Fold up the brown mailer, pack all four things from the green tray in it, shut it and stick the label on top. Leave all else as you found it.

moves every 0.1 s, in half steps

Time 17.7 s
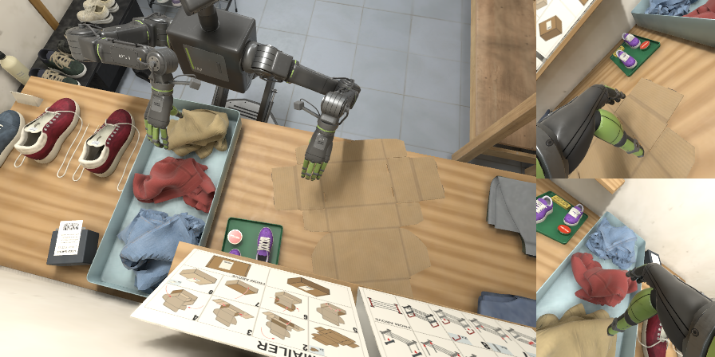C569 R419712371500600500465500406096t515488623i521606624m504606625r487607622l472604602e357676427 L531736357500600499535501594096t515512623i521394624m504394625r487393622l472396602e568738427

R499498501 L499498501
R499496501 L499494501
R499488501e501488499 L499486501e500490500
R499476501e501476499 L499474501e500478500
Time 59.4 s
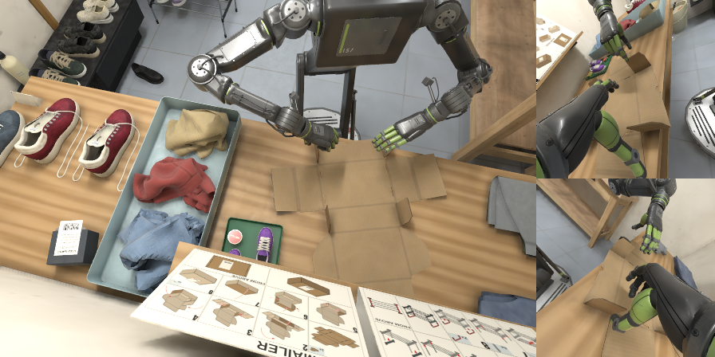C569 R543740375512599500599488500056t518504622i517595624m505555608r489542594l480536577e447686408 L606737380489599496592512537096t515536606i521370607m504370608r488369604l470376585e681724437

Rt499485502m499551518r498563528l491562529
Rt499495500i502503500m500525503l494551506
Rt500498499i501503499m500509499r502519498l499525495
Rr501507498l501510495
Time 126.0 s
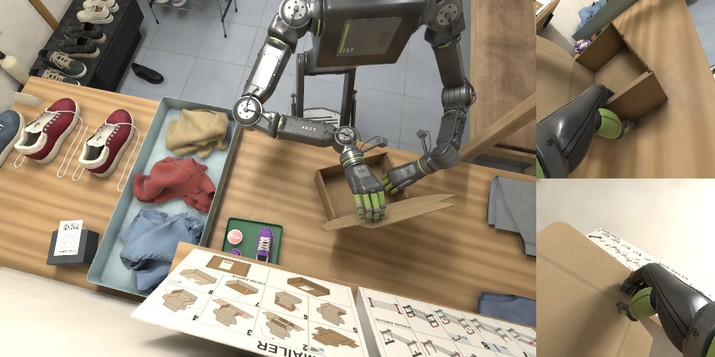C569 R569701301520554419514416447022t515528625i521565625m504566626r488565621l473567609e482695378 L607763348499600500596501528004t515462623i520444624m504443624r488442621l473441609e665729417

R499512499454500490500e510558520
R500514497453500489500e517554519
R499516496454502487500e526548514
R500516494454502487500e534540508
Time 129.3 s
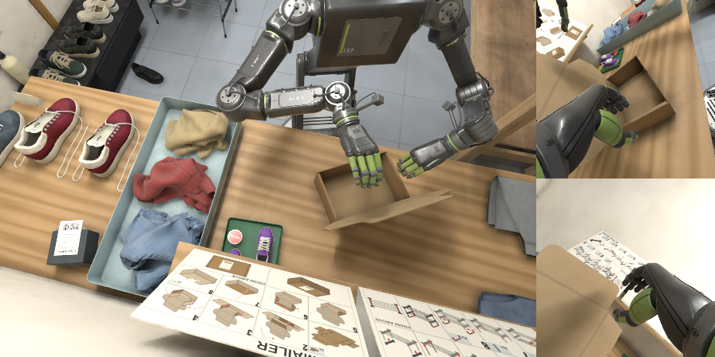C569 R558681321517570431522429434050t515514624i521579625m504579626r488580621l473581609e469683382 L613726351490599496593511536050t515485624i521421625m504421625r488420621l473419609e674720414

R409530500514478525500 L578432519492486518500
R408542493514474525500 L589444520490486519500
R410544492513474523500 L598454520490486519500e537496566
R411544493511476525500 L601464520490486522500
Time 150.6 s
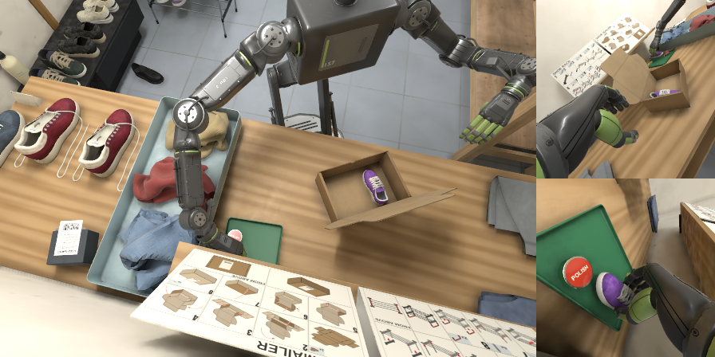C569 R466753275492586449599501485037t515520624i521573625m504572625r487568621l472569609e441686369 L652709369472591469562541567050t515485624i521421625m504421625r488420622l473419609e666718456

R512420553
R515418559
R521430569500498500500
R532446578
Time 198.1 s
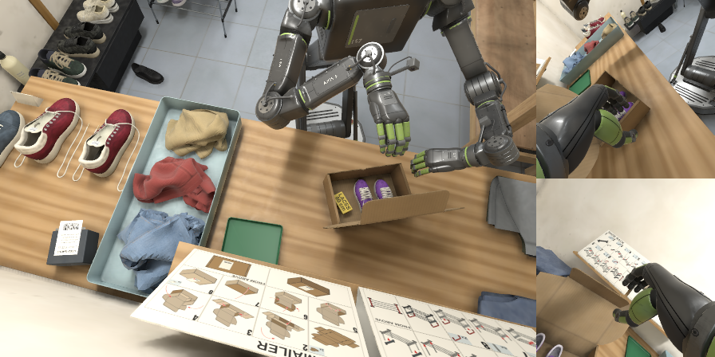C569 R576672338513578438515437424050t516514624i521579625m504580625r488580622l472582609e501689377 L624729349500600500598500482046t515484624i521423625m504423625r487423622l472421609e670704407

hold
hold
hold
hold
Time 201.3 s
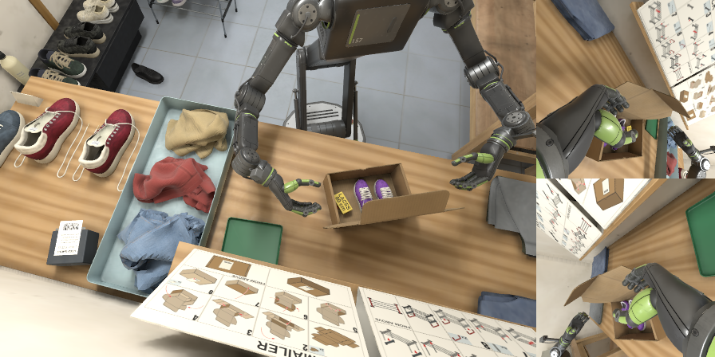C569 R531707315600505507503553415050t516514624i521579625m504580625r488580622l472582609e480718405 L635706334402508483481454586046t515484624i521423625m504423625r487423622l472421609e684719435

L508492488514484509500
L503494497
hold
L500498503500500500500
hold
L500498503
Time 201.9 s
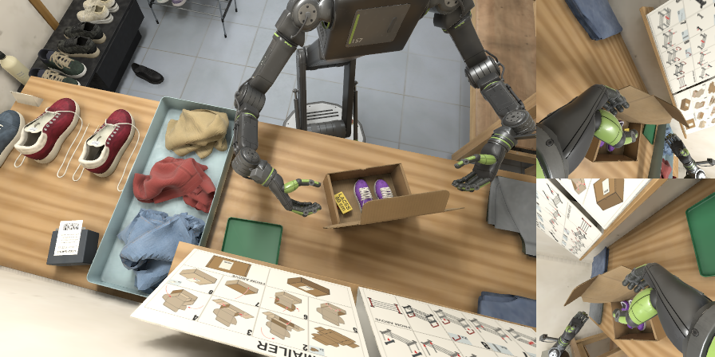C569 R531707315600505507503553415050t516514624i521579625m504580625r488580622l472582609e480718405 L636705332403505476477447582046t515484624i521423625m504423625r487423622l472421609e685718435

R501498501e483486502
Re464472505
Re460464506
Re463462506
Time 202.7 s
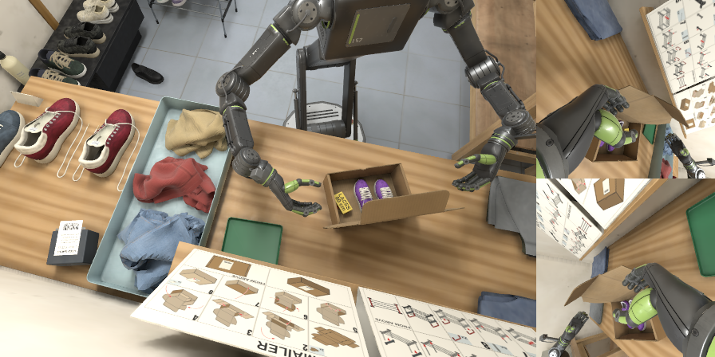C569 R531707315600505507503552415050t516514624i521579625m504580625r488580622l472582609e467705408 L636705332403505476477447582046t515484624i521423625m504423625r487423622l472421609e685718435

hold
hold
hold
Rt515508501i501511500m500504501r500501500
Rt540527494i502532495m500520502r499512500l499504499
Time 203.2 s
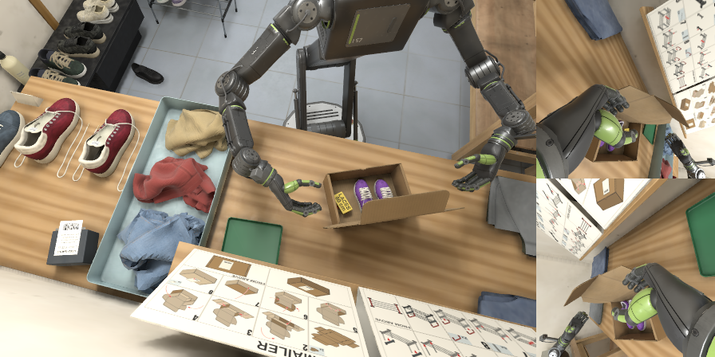C569 R531707315600505507503552415050t519516624i521582625m504580626r488580622l472582609e466704408 L636705332403505476477447582046t515484624i521423625m504423625r487423622l472421609e685718435

Rt552549479i504547485m500543497r498528499l495515496
Rt537564461i505549474m500560482r497545489l492527489
Rt501566454m500546481r496547481l491530483
Rt485544469i502515487m500524485r497535479l493524483
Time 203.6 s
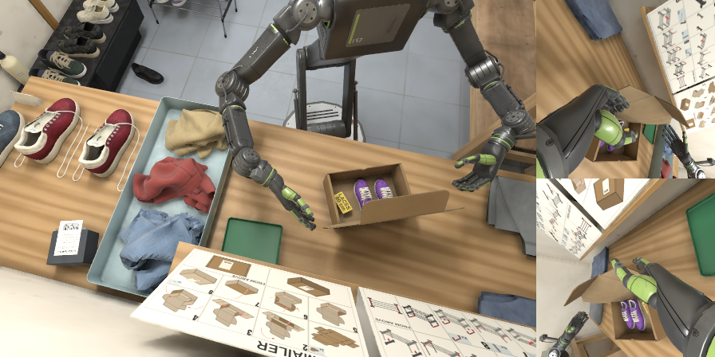C569 R531707315600505507503552415035t568592582i527640601m504644611r484633609l463612596e466704408 L636705332403505476477447582046t515484624i521423625m504423625r487423622l472421609e685718435

Rt490519485i500506494m500510491r498517486
Rt493507495m500508492r499507492l499505494
Rt496503499i500501498m500506494l499503495
Rt496501501i500501498 Le518482503
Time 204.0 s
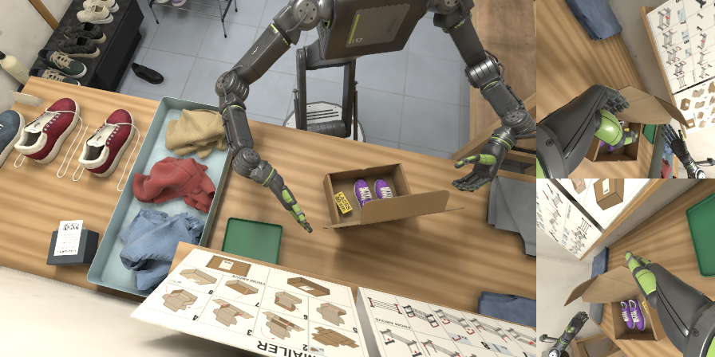C569 R531707315600505507503552415029t557604573i526643598m504653602r482645598l461620588e466704408 L636705332403505476477447582046t515484624i521423625m504423625r487423622l472421609e685718435

Rt498500501l499503497 Le534464505
Ri501502497 Le538458507
Rl500502497 L503496503e534458505
Rl500502498 Le530458503
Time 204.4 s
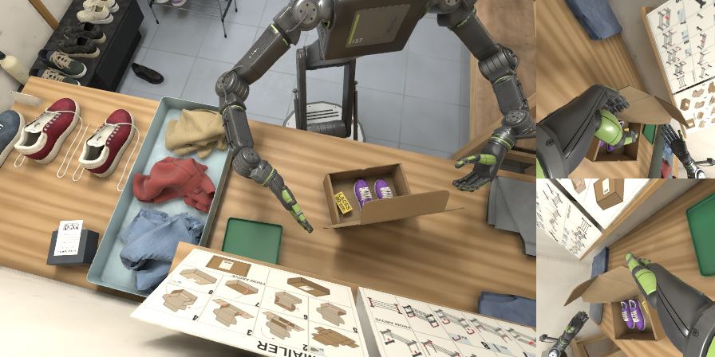C569 R531707315600505507503552415028t555604574i527642600m504654602r482645597l460623585e466704408 L636705332403505476477447582046t515484624i521423625m504423625r487423622l472421609e692710436

Ri500502497l500500499 Le525458502
L501498501e520466501
Rl500499501
hold
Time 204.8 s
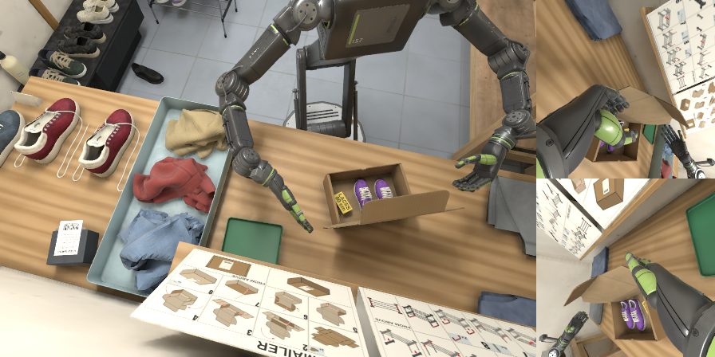C569 R531707315600505507503552415028t555604574i526641600m504654602r482645597l460623585e466705408 L636705332403505476477447582046t515484624i521423625m504423625r487423622l472421609e696703437

hold
Lt503498501i500497500
Lt525487500i501484500m500490502r500496501l500499500
Lt547465488i503463493m500467502r499483502l498492499
Lt550444471i505446479m500444491r497456493l494482495
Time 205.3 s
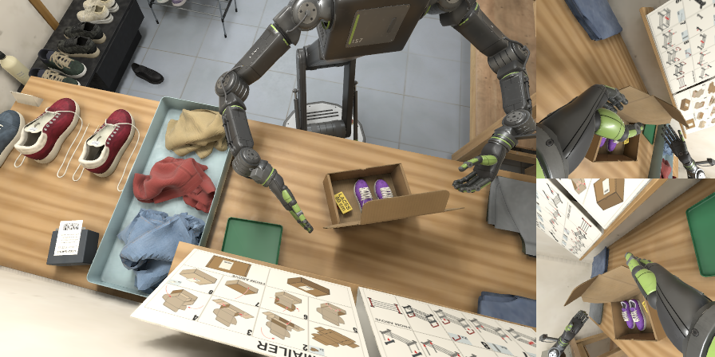C569 R531707315600505507503552415028t555604574i526641600m504654602r482645597l460623585e466704408 L636705332403505477477447582048t541471624i522405625m504410628r487417623l472419609e696703437

Lt525434457i504455477m501442480r496443479l490466484
Lt493443459i503473480m501463481r496454476l490465478
Lt483467476i501489489m501484488l494479484
Lt487487492m500491491r499492492l498491491
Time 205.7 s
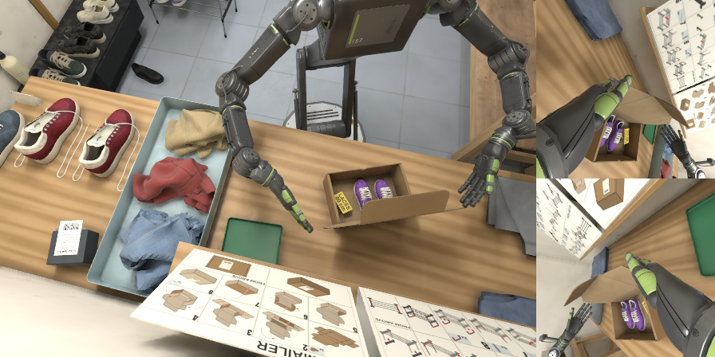C569 R531707315600505507503552415028t555604574i526641600m504654602r482645597l460623585e466704408 L636705332403505477477447582029t561400577i526359600m505353609r482358601l461381589e696703437

Lt494496499i500497497l499497496
R508498491 L496498490r500499498
R522498465501498499500 L490498461499502501500
R539498439502496496500 L480498432500504503500t500499499
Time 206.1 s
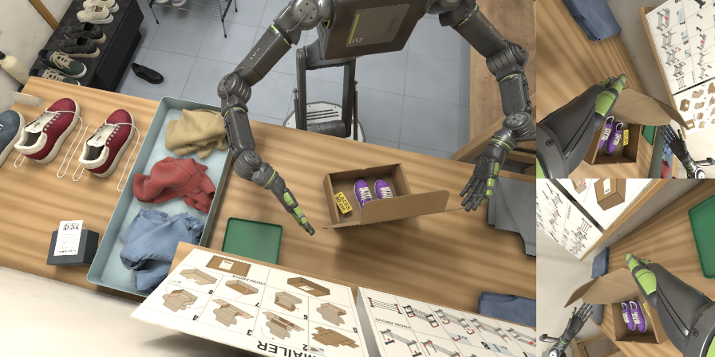C569 R533707312600505507504553415028t555604574i526641600m504654602r482645597l460623585e470705404 L635705328403505477478448582030t555396575i526356597m504347602r482356598l460378585e694704433

R551498422502494496500 L473496412500506503500
R558494430500494497500 L468494416500506503500
R559490455500496497500 L467492444500504503500
R550490490 L469490480
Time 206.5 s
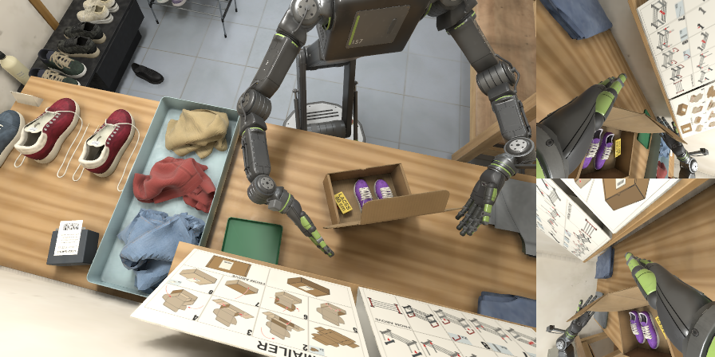C569 R545707297599502512509554416028t555604574i526641600m504654602r482645597l460623585e486703389 L628705311402502482483447583030t556396574i526356597m504347602r482355597l460378585e681704416

R534488521e497502503 L468490509
R521492535498506504500 L472492525499492496500
R511496536499514508500 L477494528501484492500
R512500529501522513500 L479498521502478487500
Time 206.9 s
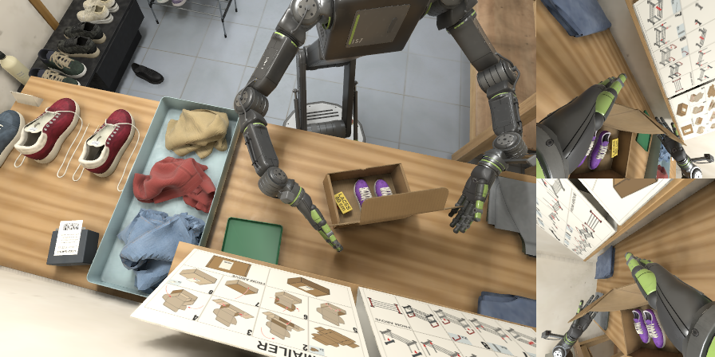C569 R550706302600505507503553415028t555604574i526641600m504654602r482645597l460623585e481704393 L622703314403505476477447582030t556396574i526356597m504347602r482355597l460377585e684703419

R519502518499526514500 L478502509502474485500
R524506509499526514500 L479506500504472486500e505482493
R527508506499524511500 L476506497504474489500l501500501
R531506508499522508500 L472506498503478492500
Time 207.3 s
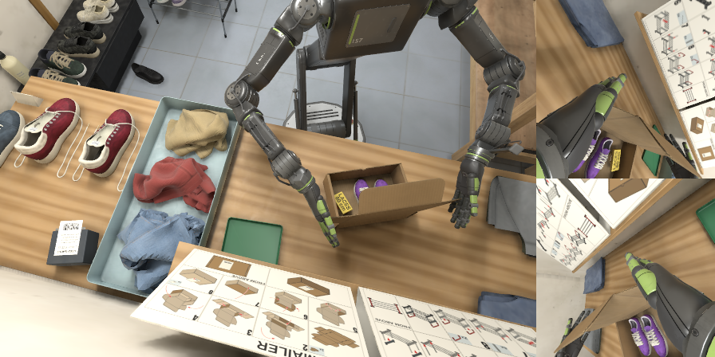C569 R554707304598516488481551416028t555604574i526641600m504654602r482645597l461624583e474701397 L618705314411517458456450574029t556396574i526356597m504347602r482355597l460375583e686700419

R533506513501518504500l499498502 L467506502502482496500l500502503
R537504521501516499500 L460502509501484501500t501500500l500505506
R539500532503514495500l498497503 L452498518500486506500t499500500l499506508
R539498535503512492500l498498503 L452496521498488510500t500501500l498505506
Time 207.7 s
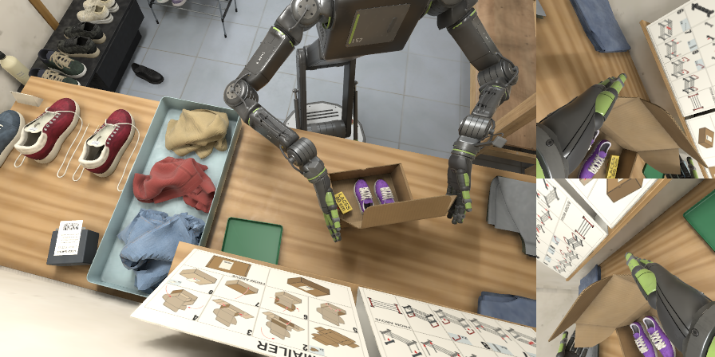C569 R559707307595520475468549419028t555604574i526641600m504654602r482645597l461624583e474702397 L613705316418521447444452568030t557396574i526356597m504347602r482355597l462376584e682703417

R539494529502510490500l498498503 L449498518499490511500t497499500
R540498521502510490500l499498503e520520496 L454500509501490510500t498499500l498504504
R536508508502510493500 L462508499500490506500t499499500l499503503
R531514499500508497500l500498502 L472514493500492503500t499500500
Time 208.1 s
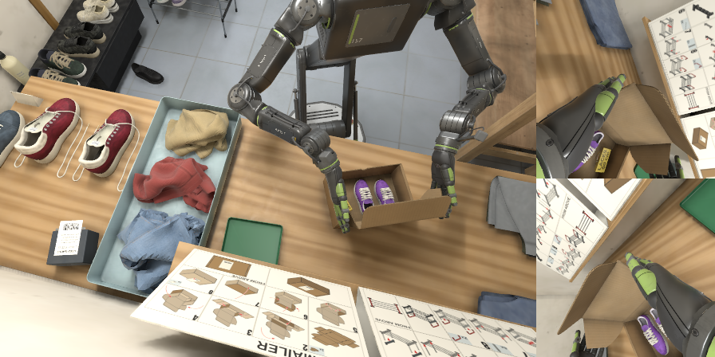C569 R567707311593516468464552422028t555604574i526641600m504654602r482645597l459623586e477706397 L604705317421517441442449564029t555396574i526356597m504347602r482355597l460379588e676709415

R526516499500506500500l500497503 L478518490500494503500t501500500l500501501
R510510496l500497503 L491512492l500501501
R482502489501496499500l499498502 L514504498500502503500l499501500e511494504
R457494482501492499500 L540494500501506501500
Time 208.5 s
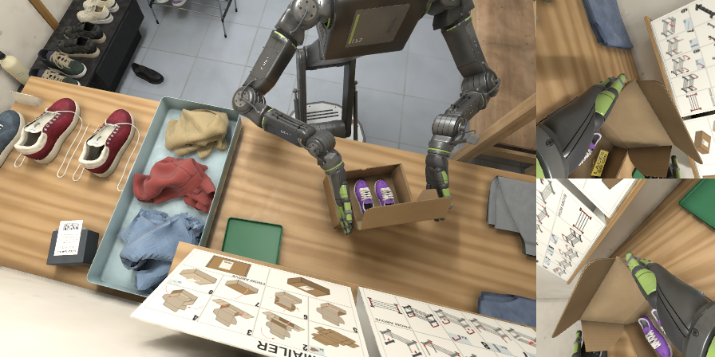C569 R567710310593517467463551423028t555604574i526641600m504654602r482645597l460622586e479707396 L603707316422517439440449562029t556396574i526356597m504347602r482355597l460378587e674710414

R442488477501488499500 L561490499501510501500l499500499
R446486481500490500500 L573490495501516499500l500500499
R465488491l500501499 L582496484501526492500l500499499
R487496498500498500500l501501498 L582500475501532483500l501499500
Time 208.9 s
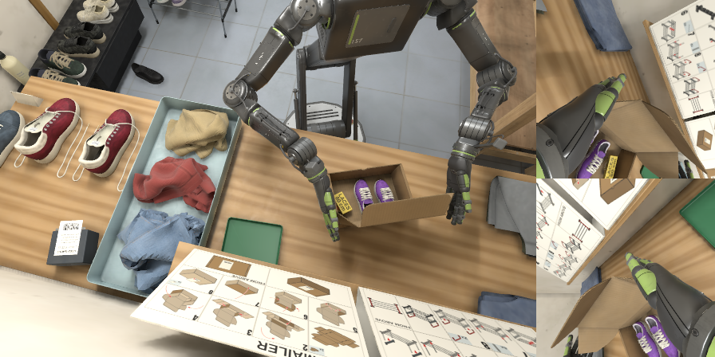C569 R557708306595517473468552421028t555604574i526641600m504654602r482645597l459621587e473702398 L617707314416519450447450569029t556396574i526356597m504347602r482355597l460379586e684702418

L575506473503536479500
L558512475506540476500l501499499
Rl500501500 L545516479504542475500
L532518482503544473500
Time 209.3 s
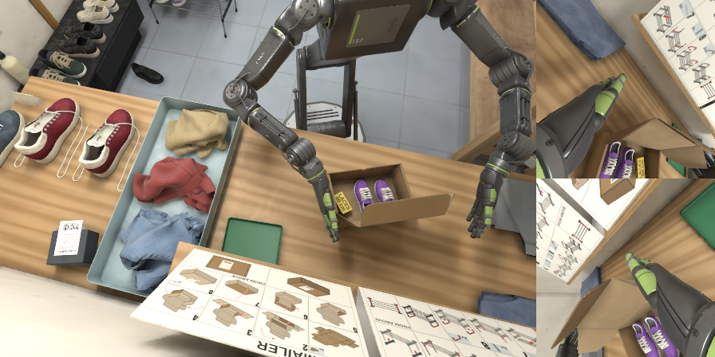C569 R557708305595517473468552421028t555604574i526641600m504654602r482645597l460623585e473702398 L631710308410536475460456581029t556396574i526356597m504347602r482355597l461377585e685693414

L528520483505542472500
L522520486504538475500
L516520488503534476500
L512514492503524482500
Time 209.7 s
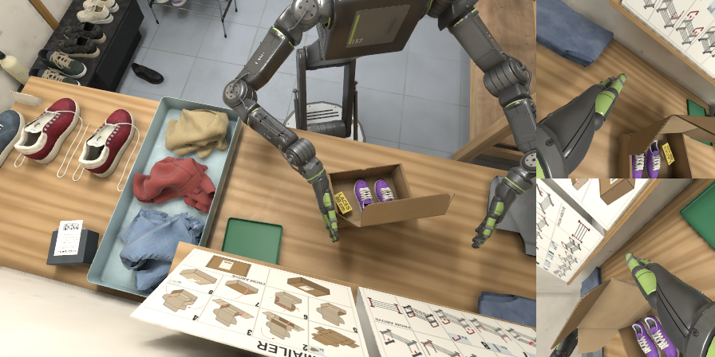C569 R557708305595517473468552421028t555604574i526641600m504654602r482645597l460623585e473702398 L636716305415552502477460588029t556396574i526356597m504347602r482355597l461377585e674688403

L507506499502512490500
hold
R501496504 L501498504
hold
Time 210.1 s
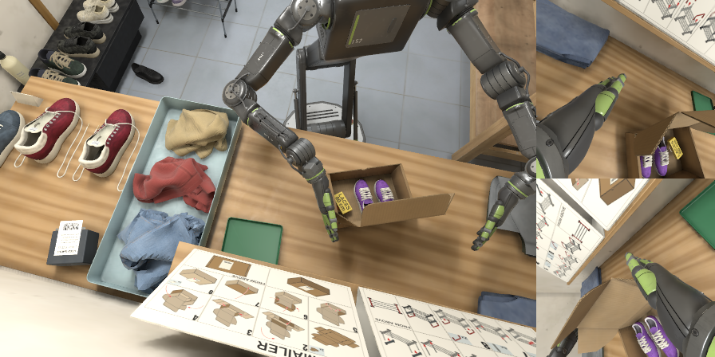C569 R557708306595517473468552421028t555604574i526641600m504654602r482645597l460623585e473702398 L637717305417556507480460589029t556396574i526356597m504347602r482355597l461377585e670685400

hold
hold
R501498501
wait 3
Lt509506503i500504504m500501501r500501501
Lt522529518i499514514m501511510r501517514l500506506
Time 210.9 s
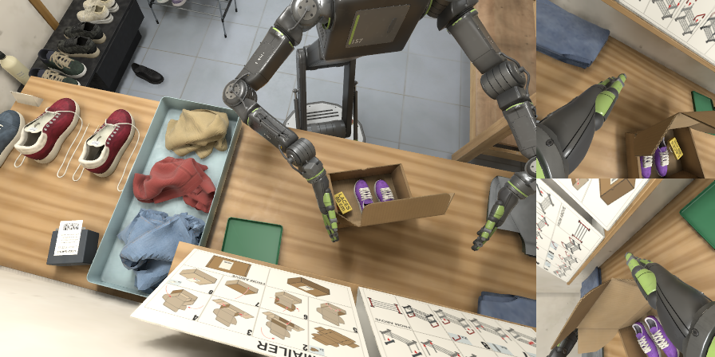C569 R557708305595517473468552421028t555604574i526641600m504654602r482645597l460623585e473702398 L637717304417556507480460589030t557397575i526357598m504347602r482356598l461377585e670685400

Lt516559537i499523520m501525518r504569520l505538520
Lt485584545i498529520m502536518r507598488l514574504
Lt443585534m501531513r506580453l517574472
Lt445561514i499515508m501521506r504535450l507543459
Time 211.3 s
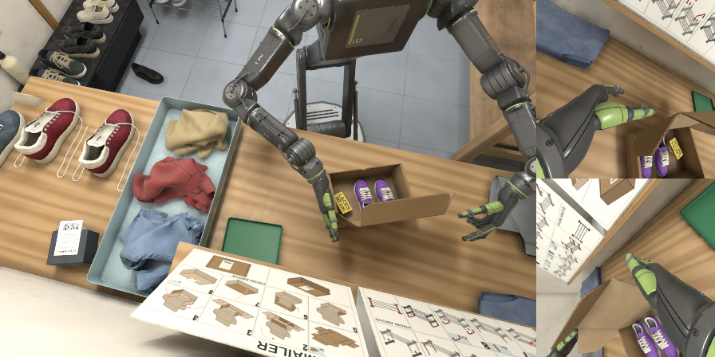C569 R557708305595517473468552421028t555604574i526641600m504654602r482645597l460623585e473702398 L637717304417556507480460589079t553479624i524387621m506383623r489454592l472450591e670685400

Lt463531500m500510502l505511473
Lt487514497l504500489
Lt495505498m500502500l502500495
hold
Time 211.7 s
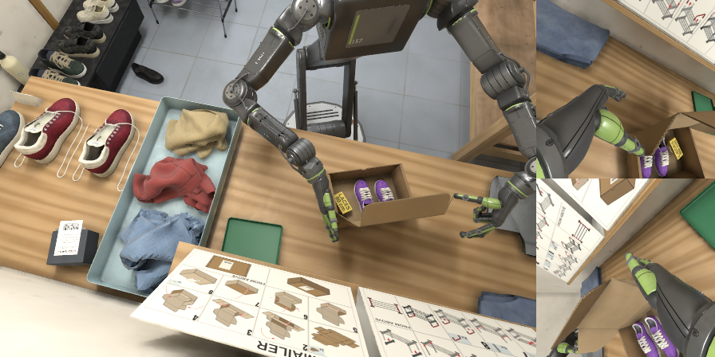C569 R557708305595517473468552421028t555604574i526641600m504654602r482645597l460623585e473702398 L637717304417556507480460589096t516512623i524394624m506393625r490460567l478461561e670685400

R503496503 L498498504t499494501i500510501m500505500
R504496502 L493498504501502501500t499492501m500505500
R505496503l500498502 L487498503t500492501i500508501m500505500
R507496502 L484496503504502502500t500496501i500506500m500505500
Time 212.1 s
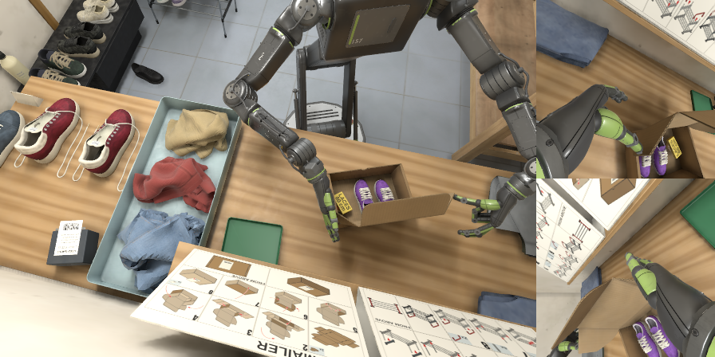C569 R557708305595517473468552421028t555604574i526641600m504654602r482645597l460623585e473702398 L636717305417556508481459589091t515507624i524404625m506398625r490460566l479461560e669685400

R510496502l500499501 L483498505504504502500i500506500m500505500
R510496502l500501498 L483498505504504502500i500505500m500505500
R511496504 L481498506504502502500i500506500m500505500
R514494504l500502497 L480496507503502503500t500500499i500506500m500505500
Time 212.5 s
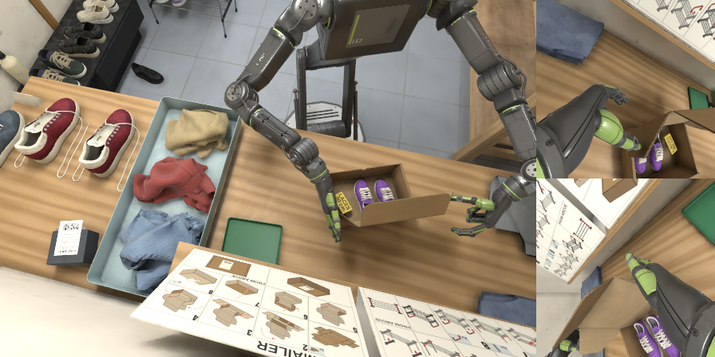C569 R559707305595517473468552421028t555604574i526641600m504654602r482645597l460622586e475702397 L632717305417554511483456588081t515503625i524410625m506404625r490460566l479461560e666684398

R515494505499502499500l500501499 L480496507503504503500t500498499i500506500m500505500
R515494505 L480496507504504502500t500497500i500506500m500505500
R518496508 L478496509504502502500t500496500i500506500m500505500
R522494515501502499500 L477498510503502503500t501495500i500505500m500505500
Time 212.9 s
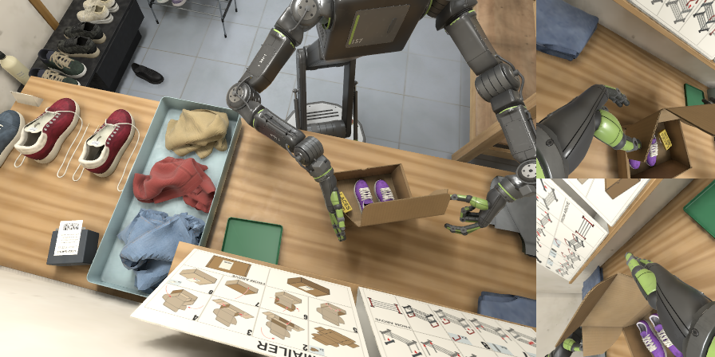C569 R563707306595516472468552421028t555604574i526641600m504654602r482645597l460623584e476703396 L627717306416552515486453587071t514500624i524419625m506411625r490460566l479461560e665684397

R524494518500504497500 L477498510503504503500i500505500m500505500
R525494516500504497500e510506496 L475496511t501496500i500505500m500505500
R521496511500504497500 L474496510501502501500t501495500i500505500m500505500
R517498504499504499500 L475496511503504503500t501495500i500505500m500505500
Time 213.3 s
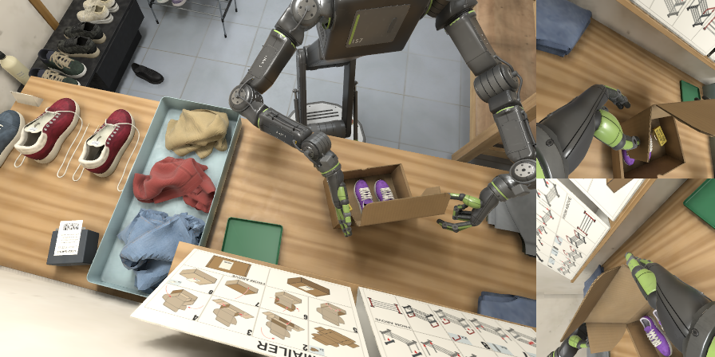C569 R567706309594515469466553422028t555604574i526641600m504654602r482645597l460623584e478705395 L622717307416551518489451587059t514495624i524425625m506417625r490460566l479461560e664685397

R514502501500504500500 L474496510t501495500i500505500m500505500
R514506498500504500500 L475496508501502501500t501495500i500504500m500505500
R516508500500504500500l499499502 L477498507501502501500t501494500i500505500m500505500e492496494
R516512500500504500500 L478498506501504501500t501494500i500504500m500505500e489490494
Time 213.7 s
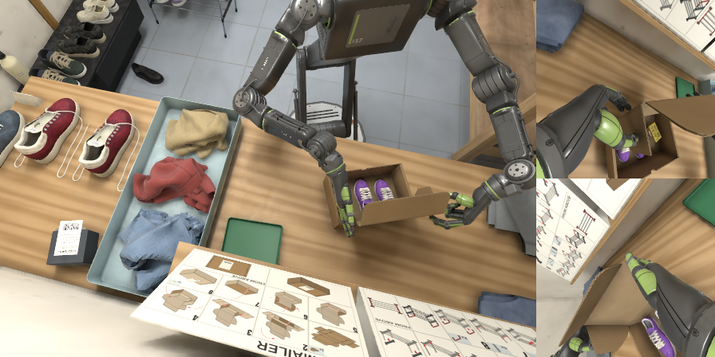C569 R570707308593516466463552423028t555604574i526641600m504654602r482645597l461625583e481707394 L617716309415549521492449586048t514490624i524431625m506423625r490460566l479461560e663686397

R516514500l499497503 L480496504501502501500t501494500i500504500m500505500e488494492
R514516498500502500500l499498502 L479496503501502501500t501494500i500499500m500505500
R511512501501502499500l498498502 L480496502501502501500t502494500m500505500
R510508502l498496505 L482496500501502501500t502494500m500502500
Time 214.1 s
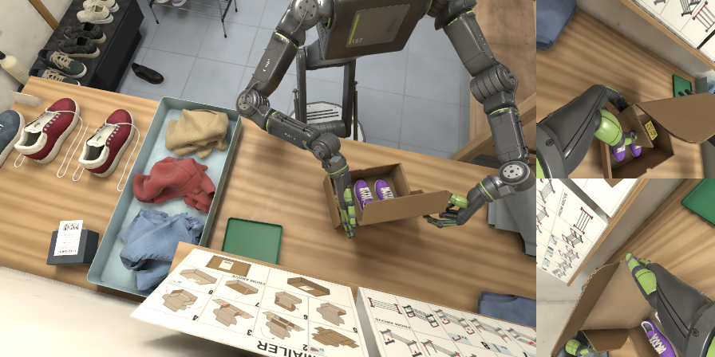C569 R571710307592517464460551424028t555604574i526641600m504654602r482645597l461626582e483708394 L613716309415548523495448585039t513485624i524432625m506429625r490460566l479461560e661685396

Rl498495505 L484494500t502497500i500502500
Rl497494506 L489494499t502493500i499504500m500503499r500500498l500500498
R507500505l497494506 L495496497500500500500t502495500m500504499r500500497
L495498497t502493499i500505499m500504499r500500497l500500498
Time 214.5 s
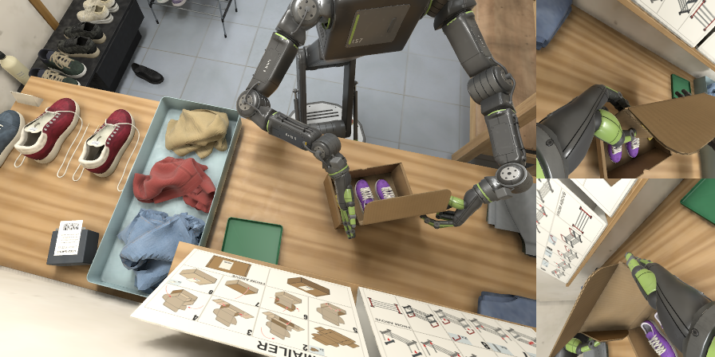C569 R571710307592518464460551424028t555604574i526641600m504654602r482645597l461623584e484708394 L611716308415547524495448585032t514480624i523435625m506431625r490460565l478461558e658684394

Rl497495505 L495498497t502492499i500505499m500505499r500499498l501499498
L496498496t502492499i500505499m500505499r500499498l501499498
R507500505500500497500 L497500497t502492499i499504499m500505499r500499498
L497500497t501492498i500504499m500505499r500500498l500500498
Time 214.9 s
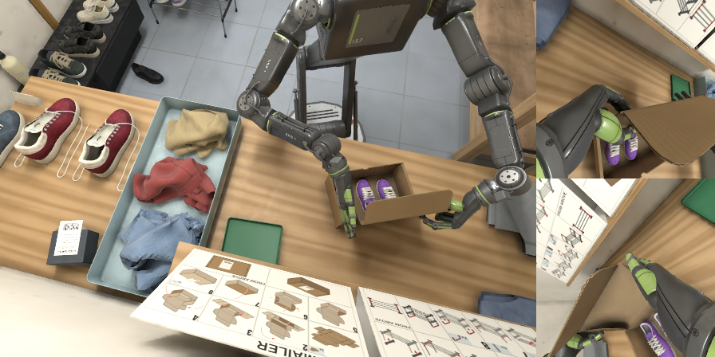C569 R572710307592517464460551424028t555604574i526641600m504654602r482645597l460622586e484709394 L610716307415547525496448585021t514474623i523440624m506436624r490459562l479460556e654683393

L499500499t501491498i500504499m500504499r500500498
L499500499500498500500t501491498i500504499m500504499r500499498l500500498
L501500499t501492498i499504499m500504499r500499498
L501500499497496500500t500492498i499505499m500505499l500499499
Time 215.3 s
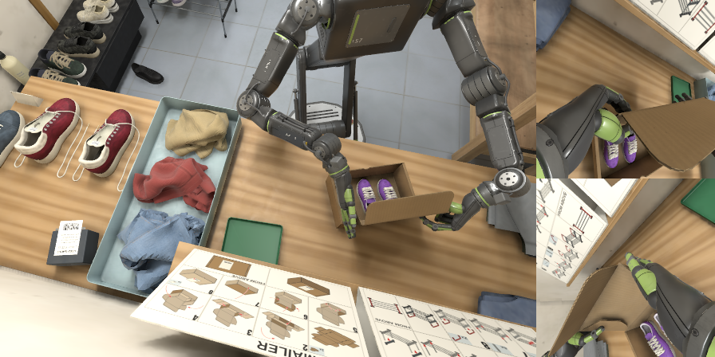C569 R572710307592517464460551423028t555604574i526641600m504654602r482645597l460621587e484709394 L610716305415547524495448585009t515467622i523444623m506441623r490458560l479460554e651681392

R504500504 L500500500t500492498i499505499m500505499r500500498l500499499
Rl499498502 L503502500497498500500t500491498i500505499m500505499l500499499
Lt501489497i500505499m500505499r500499499
Lt501487496i499507498m500506498r500499499l500500499
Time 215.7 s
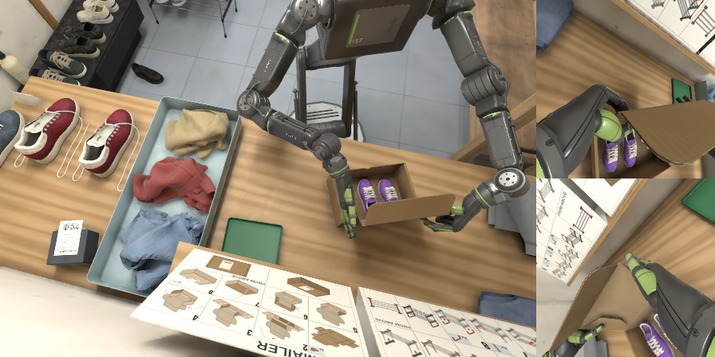C569 R572710307592517464461551423028t555604574i526641600m504654602r482645597l460621587e484709394 L610717304415547521493449586006t515466622i523447624m506444623r490458558l478459553e652682392

Rl499499501 Lt501485496i498508498m499507498
Lt500484495m499508497r499499498l500500499
Lt500483495i499508497
R507498507l499500501 L499500508496500498500t501482494i499509497m500509497l500499499
R512498513 L499498520488502495500
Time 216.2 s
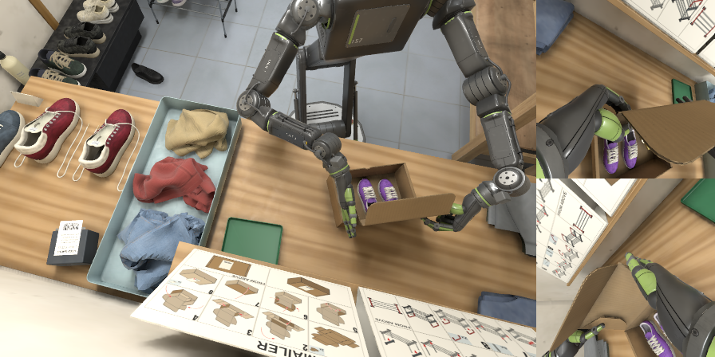C569 R572710308592517464461551424028t555604574i526641600m504654602r482645597l460623585e484709394 L610716304415549520493452587005t515466623i523448624m506445624r489457556l478458551e653682393

R517496519l500499501 L495498531479504494500
R518496529 L495500539470506497500
R513498536497500497500 L493502546467508499500
R508498539496500496500 L493504546467508499500
